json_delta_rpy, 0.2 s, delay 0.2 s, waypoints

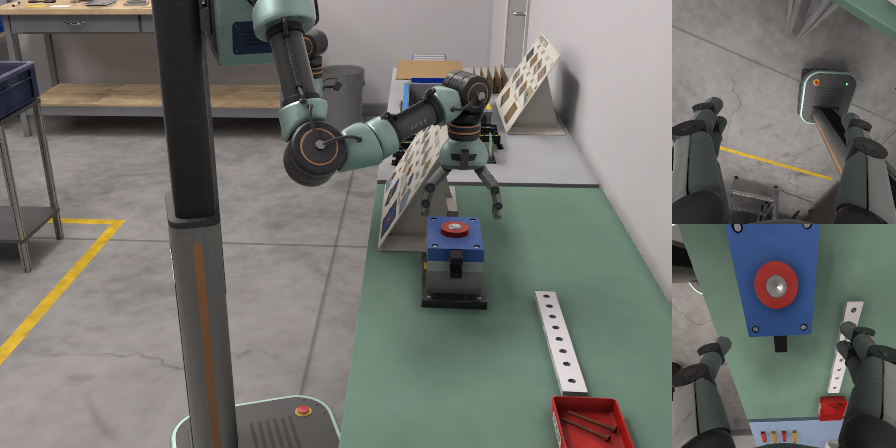R 389 -362 191, 0 -2 -100, 94 -33 1, 120, tips 0 -69 145, 12 69 146, -12 68 146. L 254 369 155, 0 0 -100, 0 -100 0, 126, tips 0 75 145, 12 -74 147, -12 -74 147. Base. Camera -177 -1666 783, 21 89 -40, 97 -24 -2

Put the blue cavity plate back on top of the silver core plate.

{"right": {"position": {"x": -3.8, "y": -17.0, "z": 12.6}, "rotation": {"roll": 0.1, "pitch": 0.1, "yaw": 0.0}, "grip": 0.96, "thumb": {"thumb_x": 0.0, "thumb_y": 0.1, "thumb_z": 0.0}, "index": {"index_x": 0.0, "index_y": 0.7, "index_z": 0.1}, "middle": {"middle_x": 0.0, "middle_y": 0.6, "middle_z": 0.1}}, "left": {"position": {"x": 0.4, "y": 0.1, "z": -0.2}, "rotation": {"roll": 0.0, "pitch": -0.1, "yaw": 0.0}}, "base": {"forward": -0.1, "left": -0.2, "turn_left": 0.0}}
